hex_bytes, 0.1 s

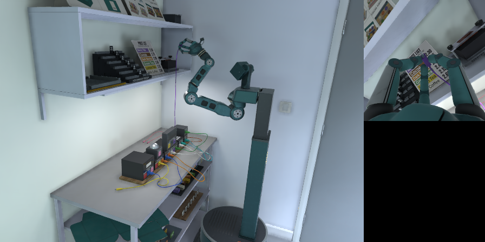R -2 42 1895, -82 -15 55, 3 95 31, 13, tips 0 -13 151, 15 9 152, -12 7 151. Base. Camera 1671, 1 30 95, 100 -4 0

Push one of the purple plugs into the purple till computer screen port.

8476E983686580E891FFF800800800800800800800800800800800800
